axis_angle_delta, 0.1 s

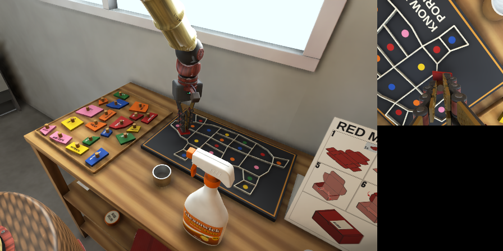R 662 131 952, 1 0 -100, -92 40 -1, 10. Base. Camera 216 -310 1450, 57 54 -63, 72 -69 6

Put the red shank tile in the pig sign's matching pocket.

position: -0.9 -2.9 0.0; rotation: -0.01 0.00 1.00 19.7; gripper: 0.0
base: 0.0 0.0 0.0
